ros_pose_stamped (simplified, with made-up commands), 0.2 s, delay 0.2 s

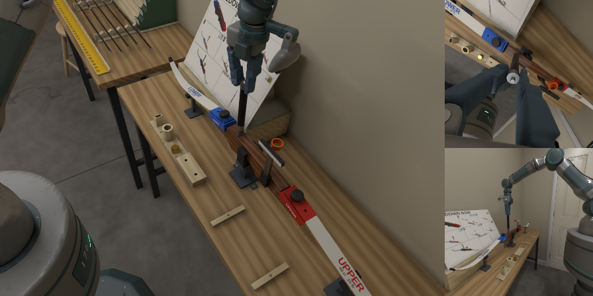R 613 233 331, -1 -2 -100, 60 -80 1, 20. Base. Camera 389 -381 843, 17 63 -76, 97 -23 3
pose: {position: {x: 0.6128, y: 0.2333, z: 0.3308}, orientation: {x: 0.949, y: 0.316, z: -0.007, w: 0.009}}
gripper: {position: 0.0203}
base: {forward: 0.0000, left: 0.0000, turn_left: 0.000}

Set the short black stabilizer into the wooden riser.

pose: {position: {x: 0.6153, y: 0.2338, z: 0.3299}, orientation: {x: 0.949, y: 0.316, z: -0.007, w: 0.009}}
gripper: {position: 0.0364}
base: {forward: 0.0003, left: -0.0002, turn_left: 0.000}
